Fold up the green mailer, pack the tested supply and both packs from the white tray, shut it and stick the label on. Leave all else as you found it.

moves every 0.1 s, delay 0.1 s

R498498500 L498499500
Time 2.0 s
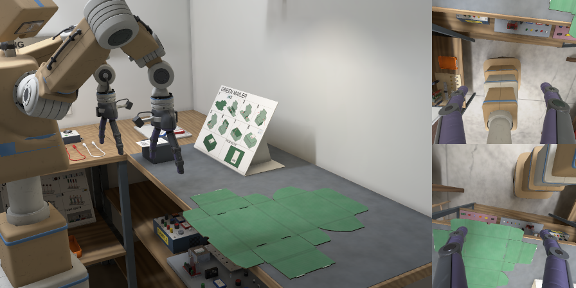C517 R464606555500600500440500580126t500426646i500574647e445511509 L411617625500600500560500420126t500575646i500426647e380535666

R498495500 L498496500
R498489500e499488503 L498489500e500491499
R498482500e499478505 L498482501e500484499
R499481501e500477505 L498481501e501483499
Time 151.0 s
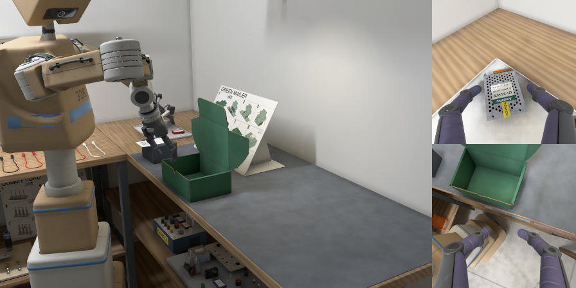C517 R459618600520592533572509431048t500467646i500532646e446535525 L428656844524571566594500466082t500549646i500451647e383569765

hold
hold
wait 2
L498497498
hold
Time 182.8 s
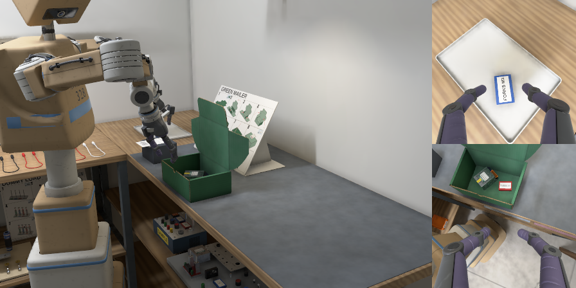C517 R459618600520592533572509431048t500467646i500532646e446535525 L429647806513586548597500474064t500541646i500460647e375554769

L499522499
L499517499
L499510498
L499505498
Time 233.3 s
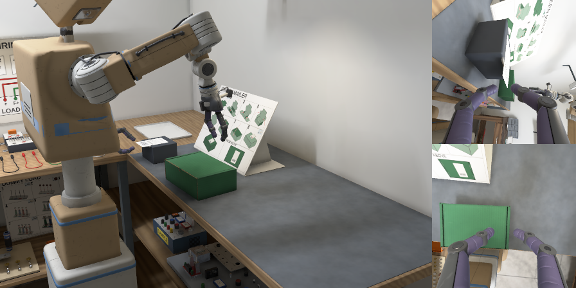C517 R499612632517598511555500416034t500475646i500525647e489524574 L411644716595517476517402496018t500518645i500484645e330577733

L515498504t500500501i500500501
L511499503t500492497i500512496
L507498502t500508504i500487507
L506498502t500508503i500483508
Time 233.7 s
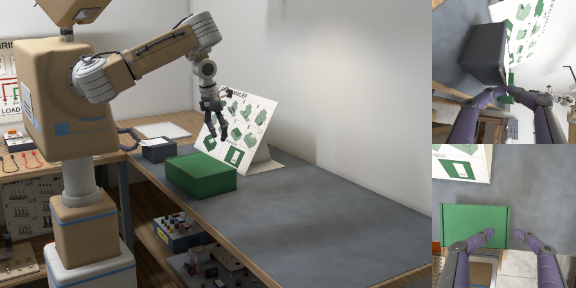C517 R499612632517598511555500416034t500475646i500525647e489524574 L416644718595517476517402496000t500512644i500497640e332578734

Lt500508503i500478509
Lt500503501i500477509
Lt500499500i500485504
hold
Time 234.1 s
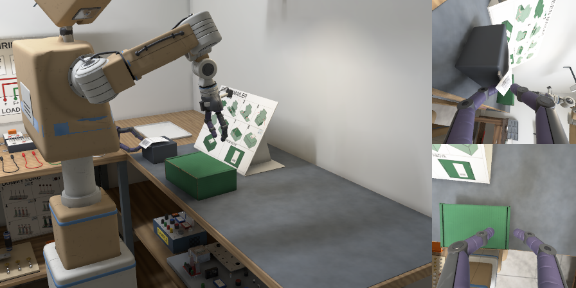C517 R500613632517598511554500416034t500475646i500525647e489524574 L418644719595518476517402496023t500519647i500480648e333578734

Li500498500
L497498498i500502499
Li500504499
L499498498i500506499
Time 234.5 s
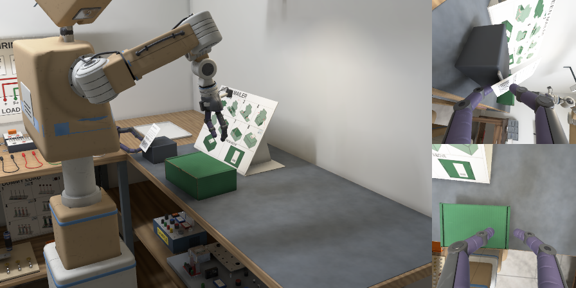C517 R499612632517598511555500416034t500475646i500525647e489524574 L417644718595518476517402496028t500518646i500473649e332578734

Li500507498
Li500507498
Li500506498
Li500505499
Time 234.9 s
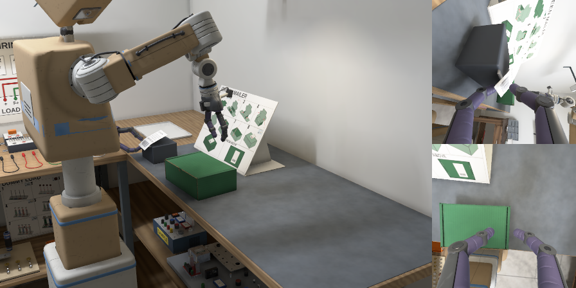C517 R500612632517598511555500416034t500475646i500525647e489524574 L417644718595518476517402496021t500518646i500480648e332578734

Li500503499
Li500502499
hold
hold
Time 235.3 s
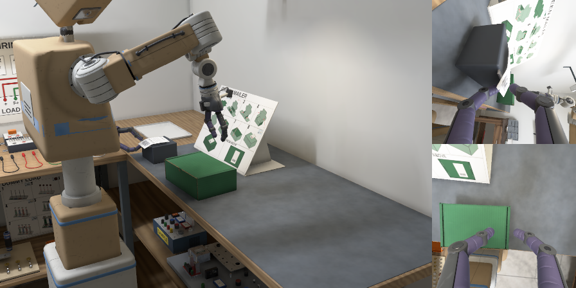C517 R500612632517598511555500416034t500475646i500525647e489524574 L417644718595518476517402496016t500517646i500485646e332578734

hold
Li500499500
hold
Lt500494500i500498501
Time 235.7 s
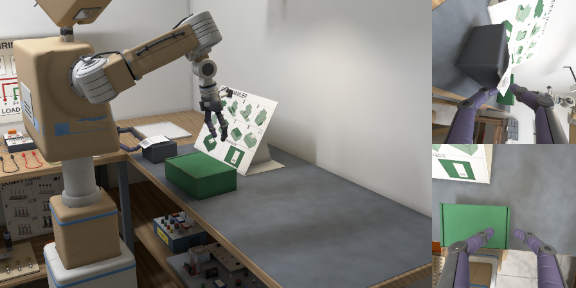C517 R500612632517598511555500416034t500475646i500525647e489524574 L417644718595518476517402496016t500517646i500485646e332578734

hold
Lt500494500
Lt500494500
Lt500494500
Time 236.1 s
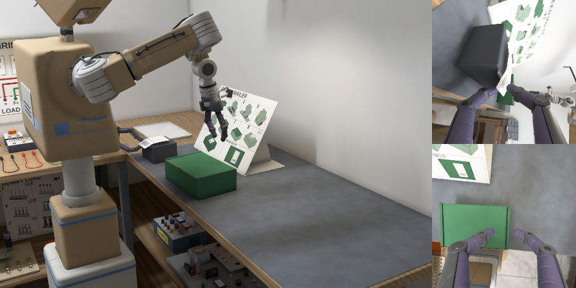C517 R500612632517598511555500416034t500475646i500525647e489524574 L417644718595518476517402496012t500512646i500483647e332578734

Lt500494500
Lt500495497i500509497
Lt500488492i500523490
Lt500480486i500535480
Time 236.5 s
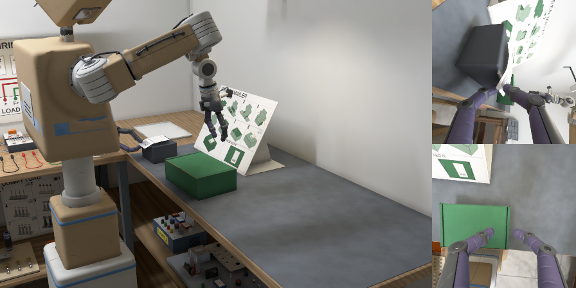C517 R500612632517598511555500416034t500475646i500525647e489524574 L417644718595518476517402496004t500505646i500484646e332578734

Lt500481487i500531481
Lt500481489i500528484
Lt500481489
Lt500481488i500528483
L499499499t500480488i500529483
Lt500480487i500530481
Lt500479486i500531480
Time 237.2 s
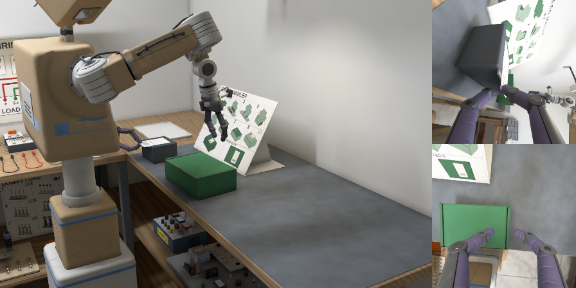C517 R500612632517598511555500416034t500475646i500525647e489524574 L417644718595517476517402496000t500502643i500492644e332578734

L499498499
L499496499
L498492498
L497485497
L495478496
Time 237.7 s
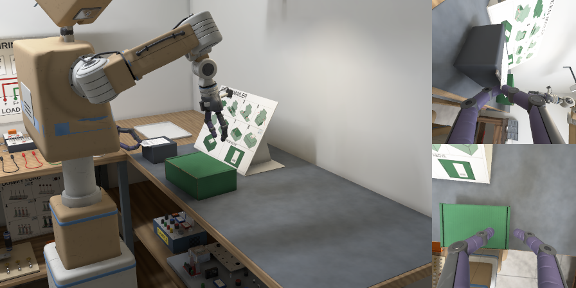C517 R500612632517598511555500416034t500475646i500525647e489524574 L417643718596518476517402496000t500502643i500492644e332577734

L496472496
L502470496
L512471496499500500500
L527475497499500501500
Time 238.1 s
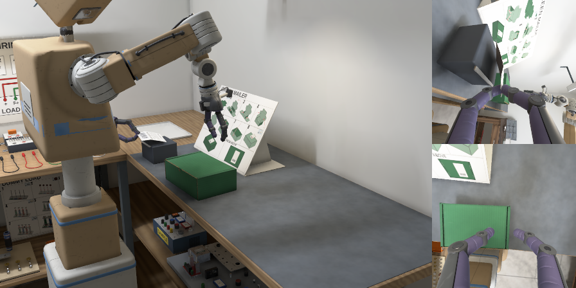C517 R499612632517598511555500416034t500475646i500525647e489524574 L416632717596518476517402495000t500502643i500492644e328567736

L542482498499500502500
L553487499498500503500
L559490499498500504500
L558491494498501504500
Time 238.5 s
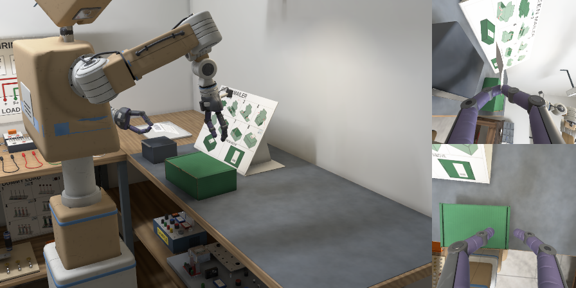C517 R500612632517598511554500416034t500475646i500525647e489524574 L433624717595520476520402498000t500502643i500492644e331566737

L551492484499501504500
L541494471499502504500
L531496457499505504500e532513501
L522497448499506504500e531512500
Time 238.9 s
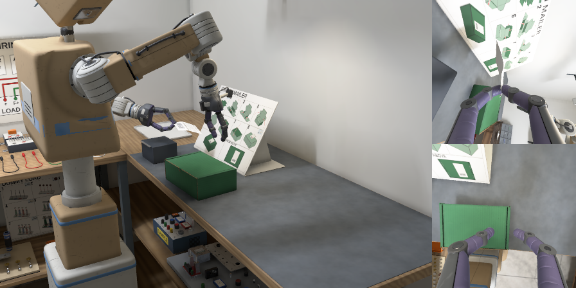C517 R500612632517598511555500416034t500475646i500525647e489524574 L456622711593524473525403500000t500502643i500492644e344574739

L518498443498506504500e531515497
L516499441498506503500e532518493
L514500443499503503500e532520490
L512501446499500503500e531522487
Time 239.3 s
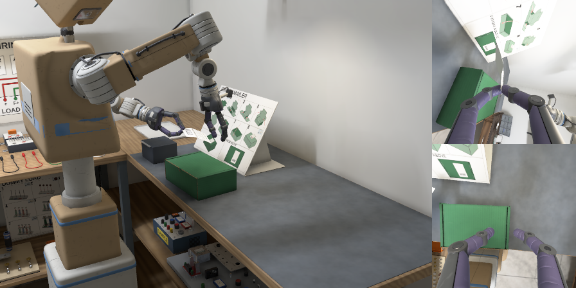C517 R500612632517598511555500416034t500475646i500525647e489524574 L465622687589527464530404500000t500502643i500492644e357580738

L510501449499497503500
L509502451499494503500
L509503452499493503500
L509503456499493502500
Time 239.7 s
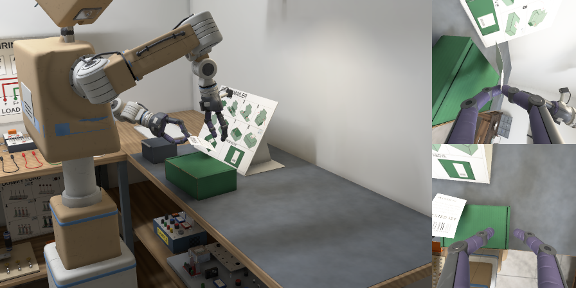C517 R500612632517598511555500416034t500475646i500525647e489524574 L471624663589531468534406504000t500502643i500492644e373596727

L508502460499494502500
L505502467499495502500
L503501478
L501500488500498500500
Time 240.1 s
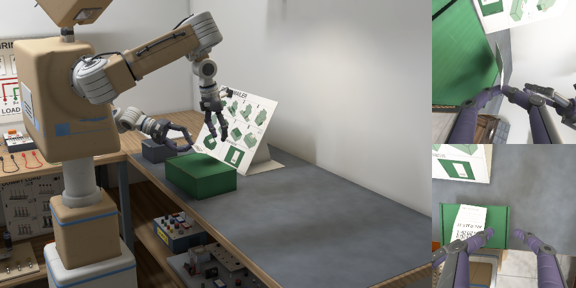C517 R500612632517598511555500416034t500475646i500525647e489524574 L475625649591534474537407508000t500502643i500492644e380604715

L500499495
L499499498500499500500
hold
hold
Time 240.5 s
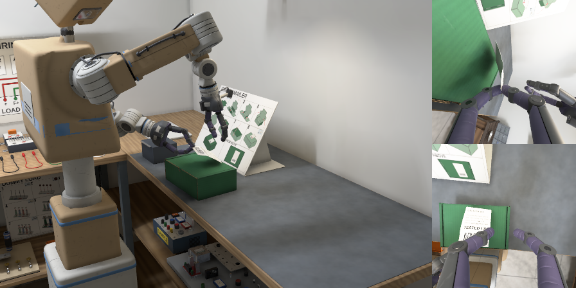C517 R500612632517598511555500416034t500475646i500525647e489524574 L476625645591534476537407509000t500502643i500492644e381607711

hold
hold
L500499501
L501499501
hold
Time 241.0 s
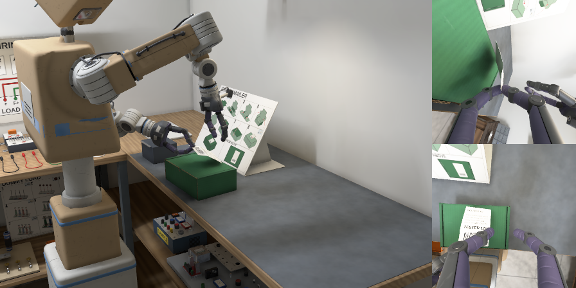C517 R500612632517598511555500416034t500475646i500525647e489524574 L476625646591534476537407509000t500502643i500492644e381607712

hold
R497503506 L498502499499500502500
R495507514 L497505499497500504500
R493511521 L497508499496500506500
